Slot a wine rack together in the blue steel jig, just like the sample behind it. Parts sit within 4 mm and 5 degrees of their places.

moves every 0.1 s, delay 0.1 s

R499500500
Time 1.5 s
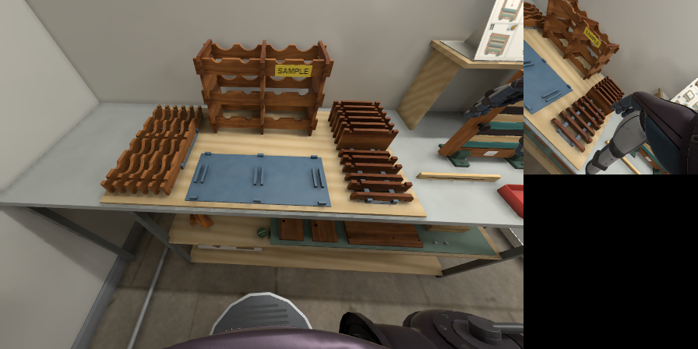C553 R599550314500600500493500600081t513490603i518589604m503590605r489590602l476588586e610520226 E497551

hold
Ri501500500r500491501l500498501
Rm501500500r500464495l502480506
Ri502500500m502500500r502447472l505455497
Rr502458456l506449473
Rr502482464l503469461
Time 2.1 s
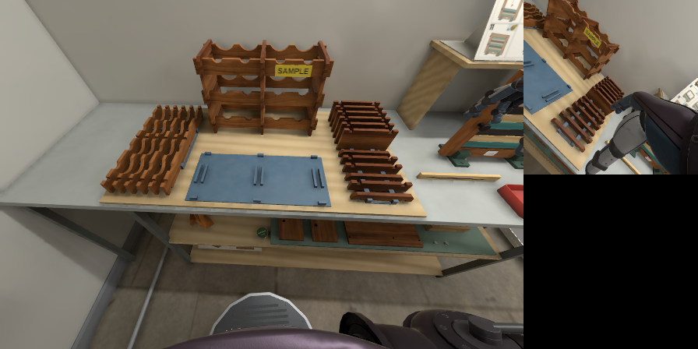C553 R599550314500600500493500600081t513490603i519589604m504590605r489551595l478564591e611520226 E497551

Rl502491469
Rl500500489
Rr500500496l501500496
Rr500500498 B503502506
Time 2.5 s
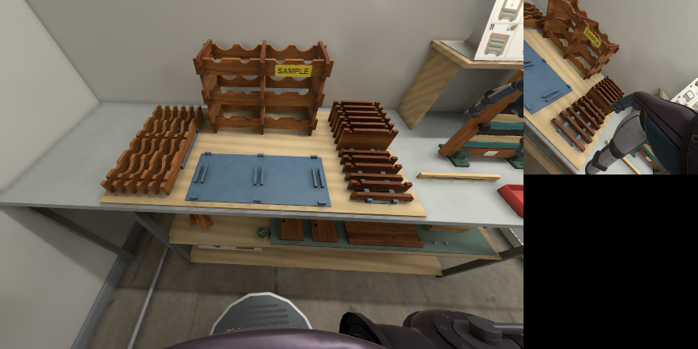C553 R599550314500600500493500600081t513489603i520589604m505590605r491533559l482532552e611520226 E497551

Rr500500498 B510508521
Rr500500499 B519516538
B524520548
Rl500501500 B523519546
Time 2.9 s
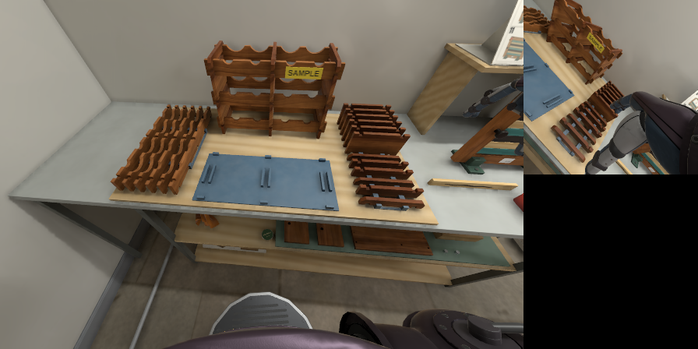C552 R598550314499600500493499600081t513489603i520589604m505590605r492533556l482532550e609520228 E497551

B516513532
hold
hold
hold
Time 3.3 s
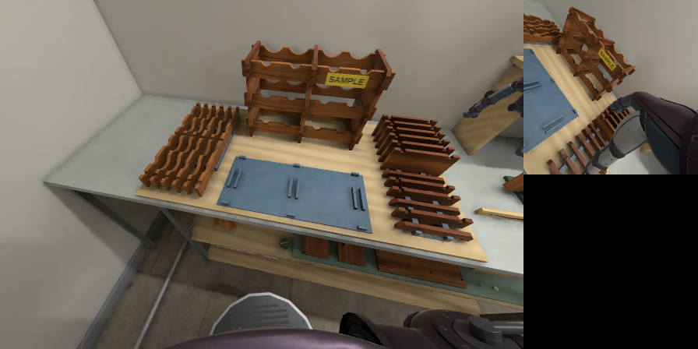C553 R599550313500600499493501600081t513489603i520589604m505590605r492533556l482533550e612520225 E497551

hold
hold
hold
hold
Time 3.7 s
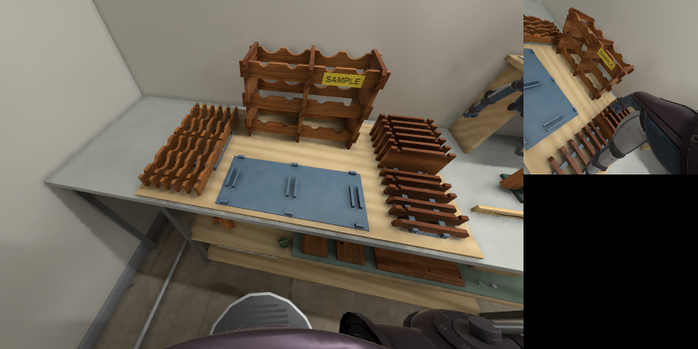C553 R599550314500600500493500600081t513489603i520589604m505590605r492533556l482533550e611520226 E497551

hold
R503511499t500508501i500490501m500492500
R507524498t500512501i500485501m500488500
R513538497t500513501i500487500m500488500
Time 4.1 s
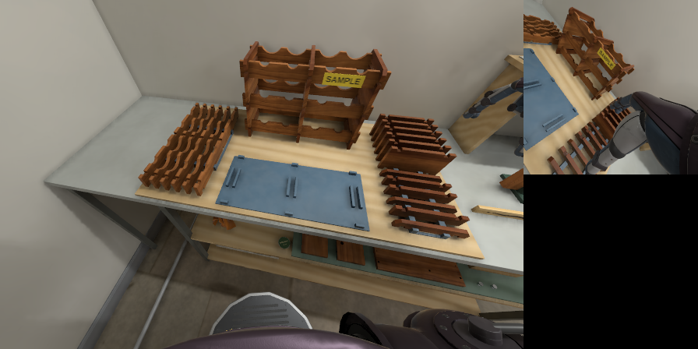C553 R599551314500600500493500600081t513491604i520586605m505588605r492533556l482533550e611521226 E497551

R517546497t500512500i500489500m500488500
R518550497t500512500i500488500m500488500
R518552498t500512500i500488500m500488500
R518553498500501499500t500512500i500488500m500488500
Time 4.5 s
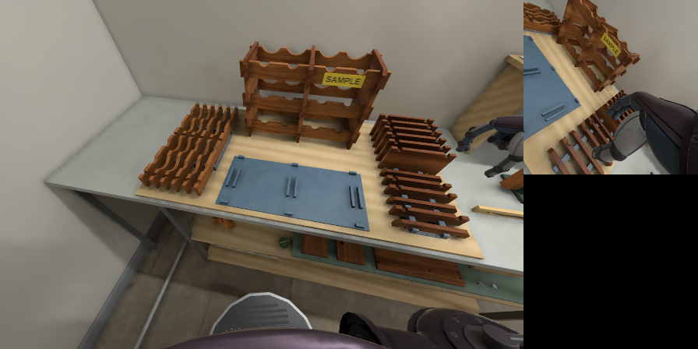C553 R606569312499600500493500600049t513508605i520568605m505571605r492533556l482533550e612526223 E497551

R518552499500503499500t500510500i500490500m500488500
R518552500500507499500t500510500i500495500m500495500
R517550500500512500500t500503500i500496500m500494500
R515547500500514500500t500504500i500498500
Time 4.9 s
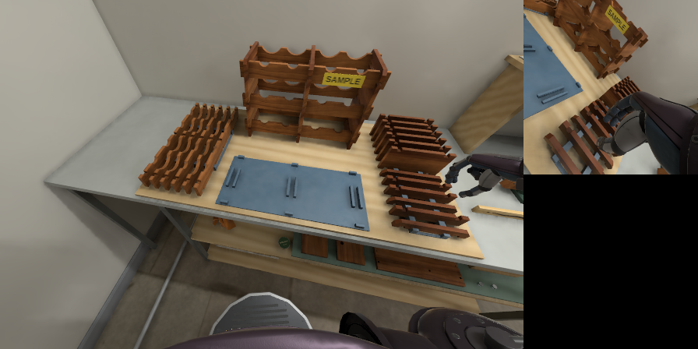C553 R614590312500600500497500600023t513521605i520555605m505557605r492533556l482533550e614530224 E497551

R512541501500513499500t500505499i500496499m500496499r500500499l500500499
R508534502500510499500t500502500i500499500m500499500
R505528502500507499500i500501500
R503520501500505499500
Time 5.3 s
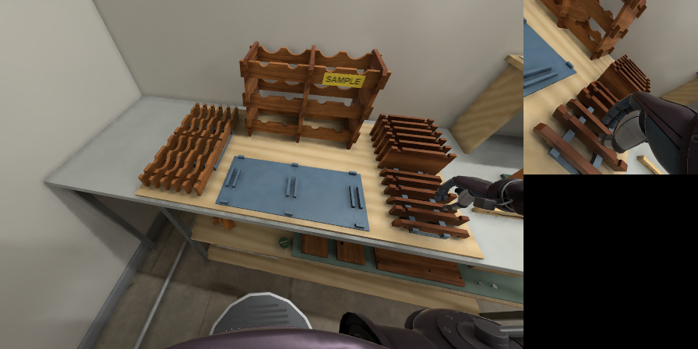C553 R619608312500600500515500599015t513526604i520552605m505553605r492533555l482533550e615533230 E497551

R501513500l500500501
R500507500
hold
hold
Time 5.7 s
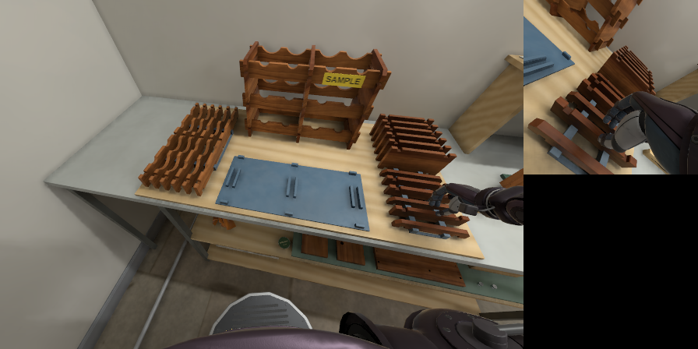C553 R620614312500600500519500598017t513525605i520554605m505554606r492533555l482533550e616536232 E497551

hold
hold
hold
R498499501
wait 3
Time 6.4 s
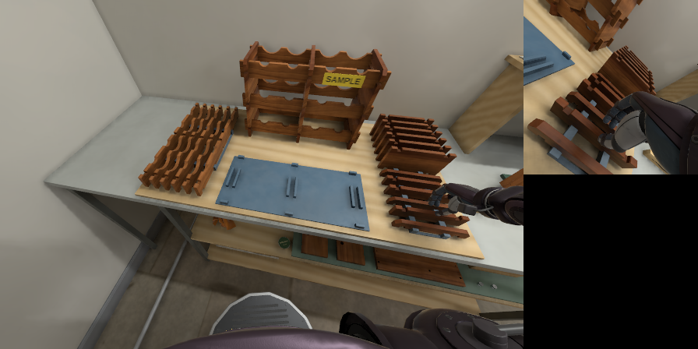C553 R620614313500600500519500598017t513525605i520554605m505554606r492533555l482533550e616536232 E497551

R500507500501500500500
R501513500
R500516500
R499515500
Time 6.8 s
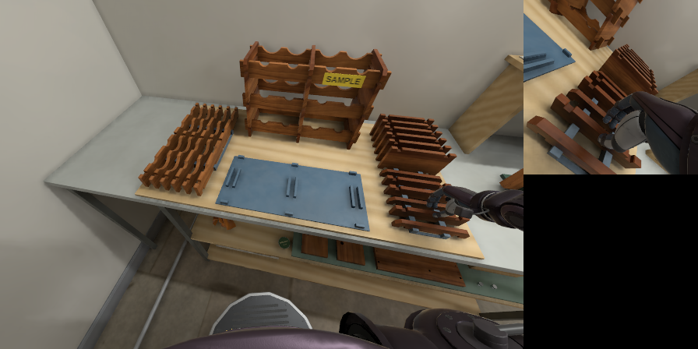C553 R621618313500600501519499598017t513525605i520554605m505554606r492533555l482533550e617537233 E497551

R498514500
R499512500
R499507500
R499502500500500500500
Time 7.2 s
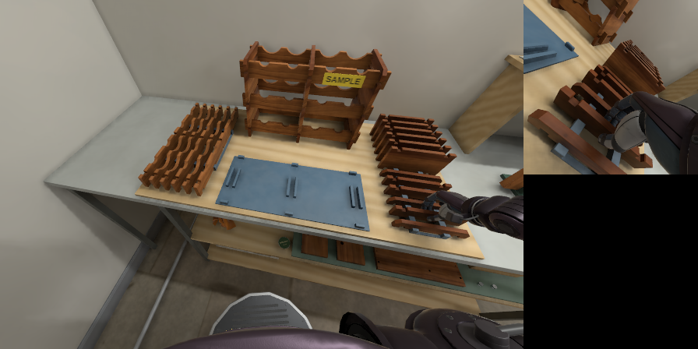C553 R621623313500600501519499598017t513525605i520554605m505554606r492533555l482533550e617540235 E497551

hold
hold
R499500500t500505500i500497500m500496500
Rt500506500i500495500m500494500
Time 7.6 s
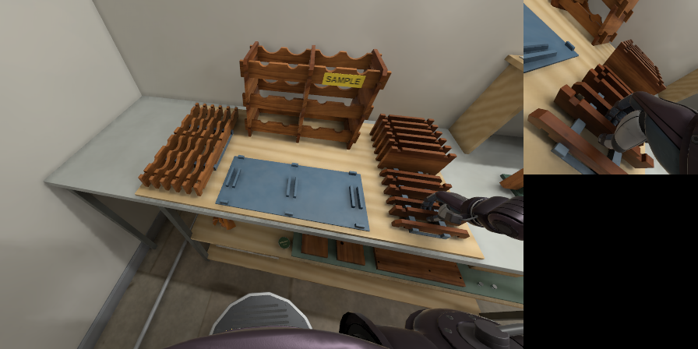C553 R621623313500600501519499598016t513525605i520554605m505554606r492533555l482533550e617541235 E497551

Rt500506500i500495500m500494500
Rt500501500i500495500m500499500
Rt500505498i500498499m500497498
Rt501515495i499495498m500493497r500501499l500500498
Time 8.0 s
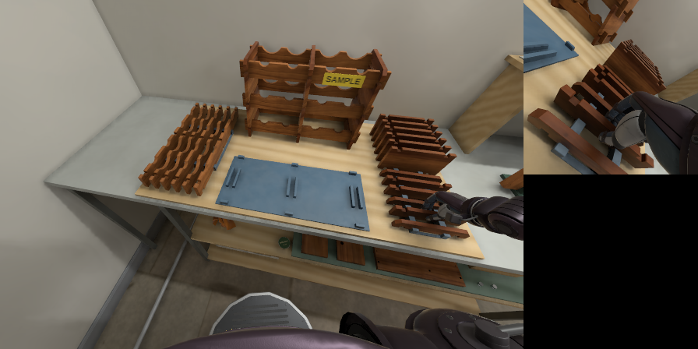C553 R621623313500600501519499598010t513527605i520549606m505550606r492533555l482533550e617541235 E497551

Rt502523491i498491496m499490495r500500497
Rt503526489i498489496m499488494l501500498
Rt503524489r500500498l501501498
Rr500500498
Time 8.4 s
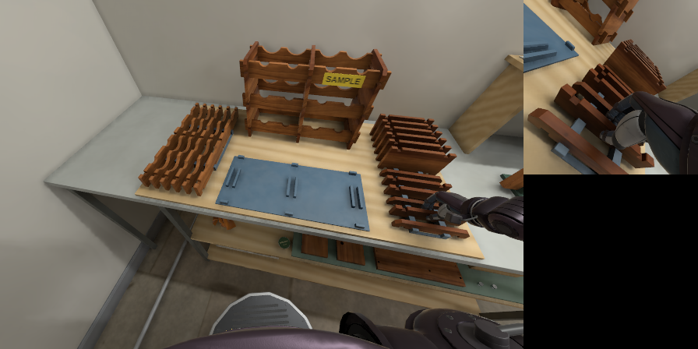C553 R621623312500600501519499598007t513530605i520549605m505549606r492533553l482533548e617541235 E497551

Ri497488495m499487494r500500498l500500498
Rt503523490r500500498l500500498
hold
Rr500500498l500500498
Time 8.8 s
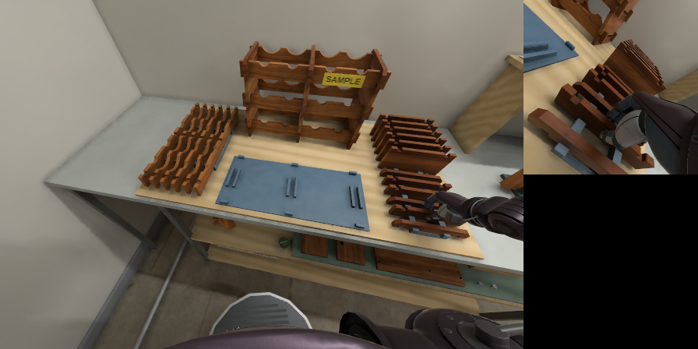C553 R621623313500600501519499598006t513530604i519549605m505549606r492534550l482534546e617541235 E497551

R499497500
R499489500
R494482501r500501499l500501499
R482479504500499500500
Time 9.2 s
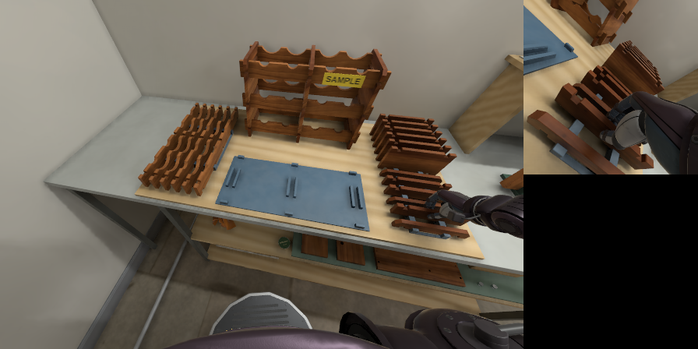C553 R621621312500600501519499598006t513530604i519549605m505549606r492534549l482534544e617540234 E497551

R468480508500498500500
R456483511500495500500
R449485514500492500500r500501499l500500499
R446486514500488500500
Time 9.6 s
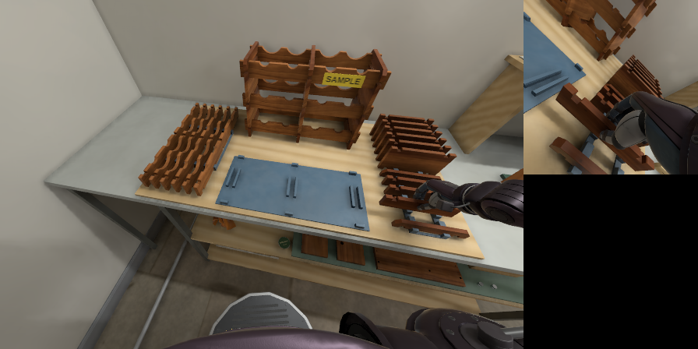C553 R607613316500600501514499599006t513530604i519549605m505549606r492534548l482535544e617539233 E497551

R445487514500485501500
R446489514500482501500
R447490514500481500500
R447490514500480500500
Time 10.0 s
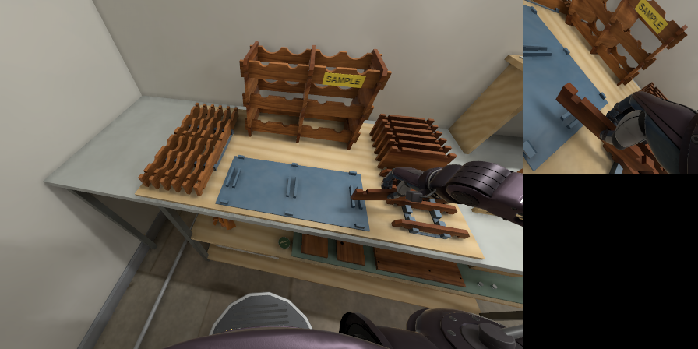C553 R586608321500600501492499600006t513530604i519549605m505549606r492535547l481535543e618544240 E497551

R447491514500480500500
R447492514500480500500
R447492514500481500500
R447492513500481500500t502523490m500488494r499501500
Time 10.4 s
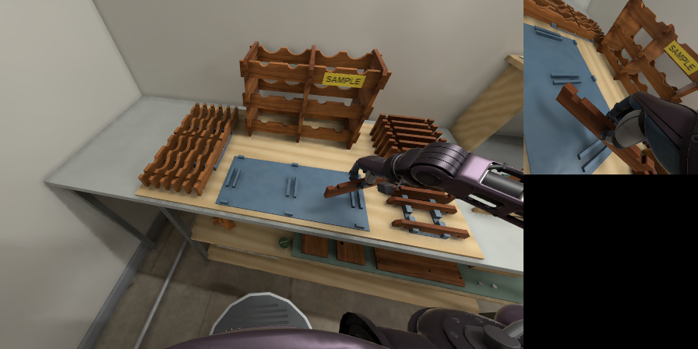C553 R564605327500600501465499594006t513530604i519549605m505549606r492535547l481535543e617555252 E497551

R447493513500481500500e483526542
R447494514500480500500e479522544
R447495514500480500500e474520545
R446496514500481500500e471517544
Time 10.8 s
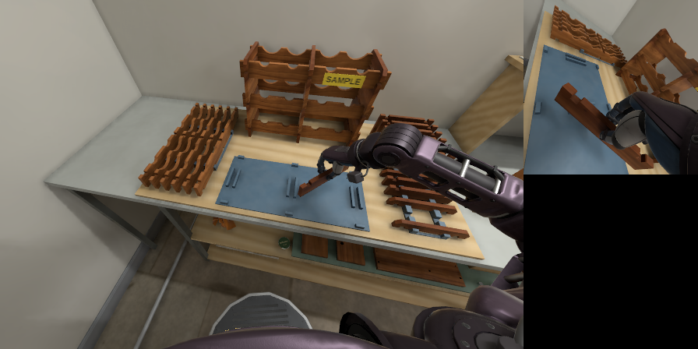C553 R543602332500600500441500581006t513530604i519549605m507549606r491536547l481535543e610566269 E497551

R446497513500481500500
R447498513500481501500
R447499513500481501500
R447500513501481500500
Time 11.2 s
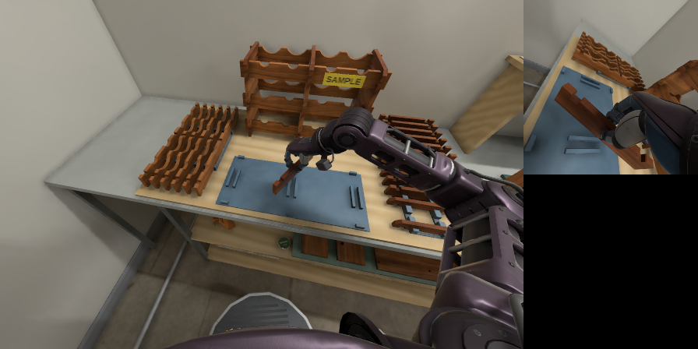C553 R522602338500600500421500562006t513530604i519549605m507549606r491536547l481535543e597573287 E497551

R447502513501481500500
R447504513500481500500
R447506514500481500500
R448510513501484500500
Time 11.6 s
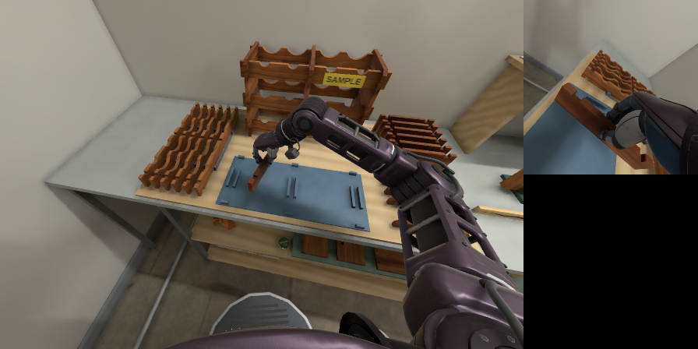C553 R500603343500600499407500538006t513530604i519549605m507549606r491536547l481535543e579576301 E497551

R451513512501487501500
R457517510501491501500
R466519509501494500500
R475521506501497500500
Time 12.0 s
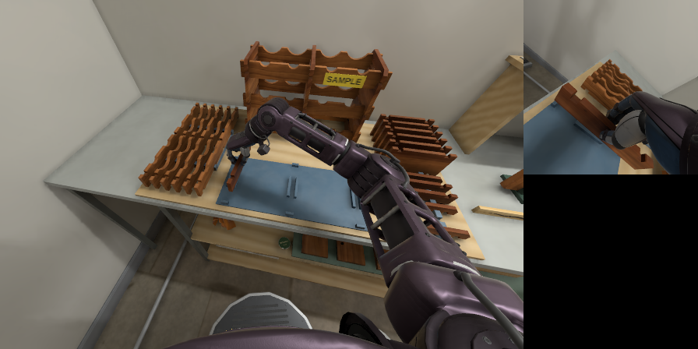C553 R482609348500600499402500521006t513530604i519549605m507549606r491536547l481535543e560577308 E497551

R484519504501499500500
R492516501
R497510501
R499505500
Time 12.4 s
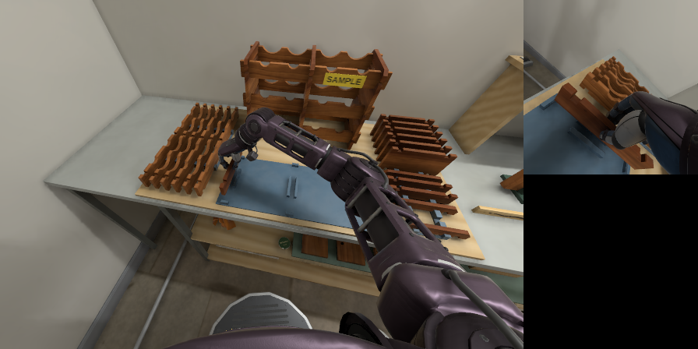C553 R476616350500600500402500519006t513530604i519549605m507549606r491536547l481535543e552580308 E497551

hold
R499500499
hold
Ri499489496m498487493
hold
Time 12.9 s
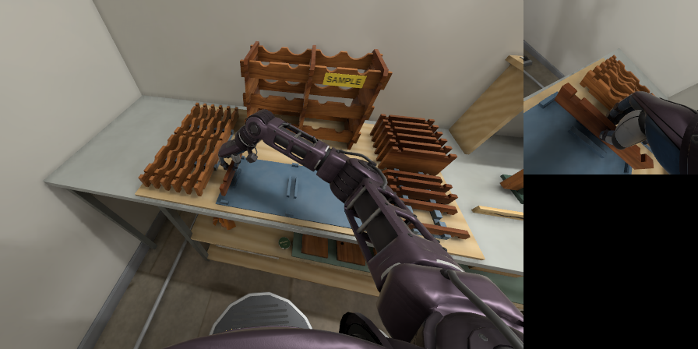C553 R476617350500600500402500519006t513530604i519549605m507549606r491536547l481535543e551581308 E497551

hold
hold
R500499498
hold
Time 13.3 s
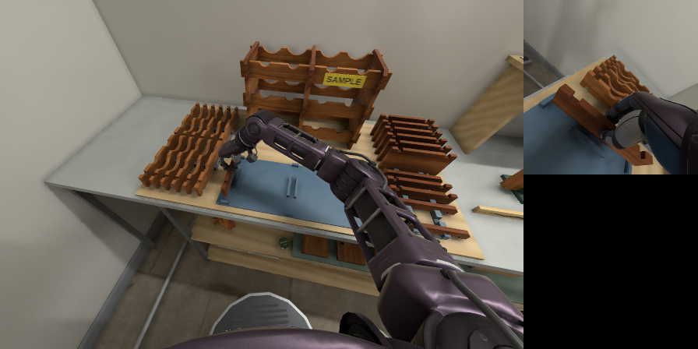C553 R476617350500600500402500519006t513530604i521549605m508549606r491536547l481535543e551581308 E497551

hold
R499500498
hold
hold
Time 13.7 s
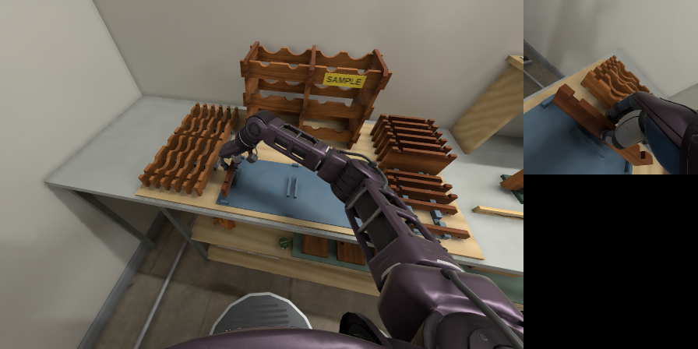C553 R476617350500600500402500519006t513530604i521549605m508549606r491536547l481535543e552581308 E497551

Ri497490496m497486492l501499503
Rm497489494
hold
Rl501499502
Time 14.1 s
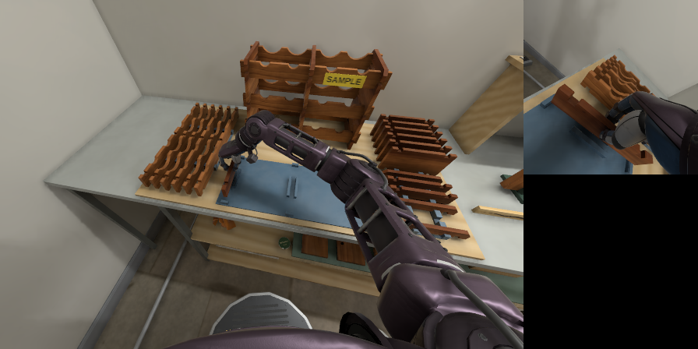C553 R476617350500600500402500519006t513530604i520549605m507549605r491536548l482534545e552581308 E497551

Rt503523490
Rl502499502
Rl502499502
hold
hold
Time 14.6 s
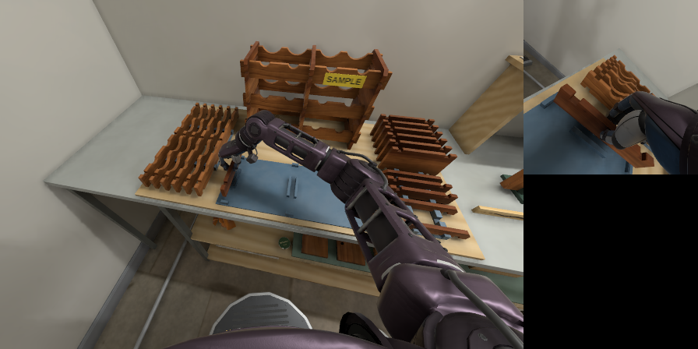C553 R476617350500600500402500519007t513530604i520549605m506549605r491536548l483532548e552581308 E497551

R500502497500500501500
R501506496501500502500
R501508497501500502500
R500508498
R499507498
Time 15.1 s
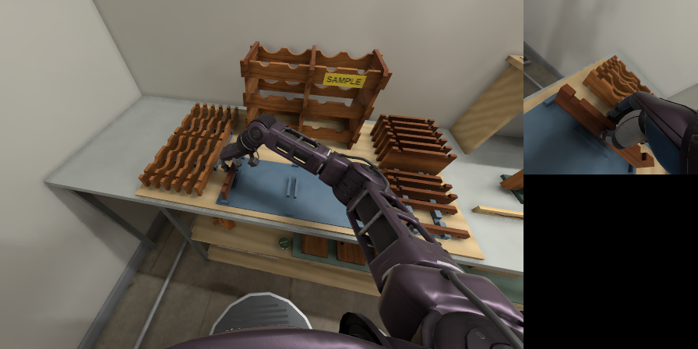C553 R476620349498600501402498519007t513530604i520549605m506549605r491536548l483532548e553583307 E497551

R499507499
R499507499
R499507499
hold
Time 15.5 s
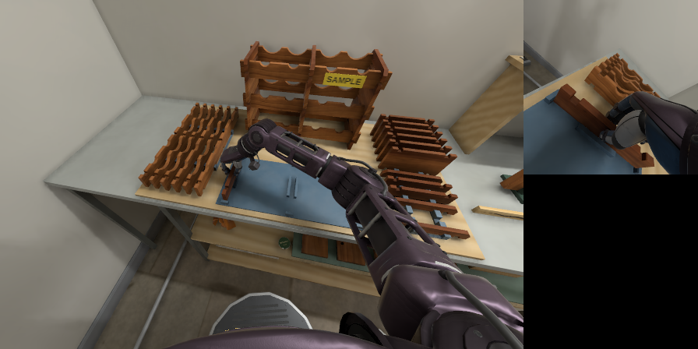C553 R476623349497600501402497519007t513530604i520549605m506549605r491536548l483532548e553585306 E497551

hold
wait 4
Rt498491500i500505500m501505500l500498502
Rt498491499
Rm501505499
